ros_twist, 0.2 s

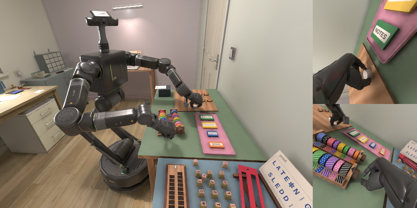R 512 -244 40, -11 24 -96, 91 42 0, 0, tips 15 36 124, 16 58 125, 6 44 74, -10 40 66, -21 39 59. L 619 145 27, -13 51 -85, -97 -25 0, 15, tips 15 -24 124, 15 -64 125, 6 -44 66, -9 -41 58, -21 -40 53. Base. Camera 699 -814 547, -34 82 -46, 93 35 -6

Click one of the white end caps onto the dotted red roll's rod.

right_twist: {linear: {x: 0.000, y: 0.000, z: 0.000}, angular: {x: 0.00, y: 0.00, z: 0.00}}
right_gripper: {position: 0.000}
right_thumb: {thumb_x: 0.000, thumb_y: 0.000, thumb_z: 0.000}
right_index: {index_x: 0.000, index_y: 0.000, index_z: 0.000}
right_middle: {middle_x: 0.000, middle_y: 0.000, middle_z: 0.000}
right_ring: {ring_x: 0.000, ring_y: 0.000, ring_z: 0.000}
right_little: {little_x: 0.000, little_y: 0.000, little_z: 0.000}
left_twist: {linear: {x: -0.010, y: 0.000, z: 0.082}, angular: {x: -0.04, y: -0.01, z: 0.02}}
left_gripper: {position: 0.000}
left_thumb: {thumb_x: 0.000, thumb_y: 0.000, thumb_z: 0.000}
left_index: {index_x: 0.000, index_y: 0.000, index_z: 0.000}
left_middle: {middle_x: 0.000, middle_y: 0.000, middle_z: -0.009}
left_ring: {ring_x: -0.005, ring_y: -0.004, ring_z: -0.002}
left_little: {little_x: 0.000, little_y: 0.000, little_z: 0.000}
cmd_vel: {linear: {x: 0.000, y: 0.000}, angular: {z: 0.00}}
